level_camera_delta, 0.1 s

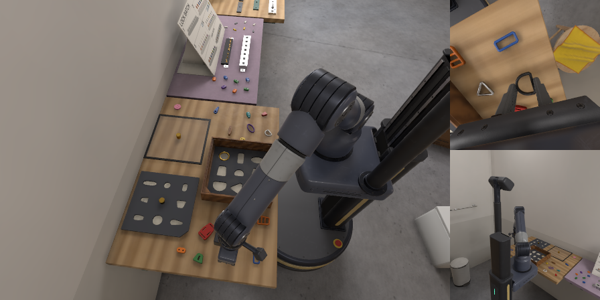R 21 819 192, 0 100 0, -23 0 -97, 35. Base. Camera 871, 1 83 56, 100 -1 0

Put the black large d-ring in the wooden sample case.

R497471522500532500494 B500500500
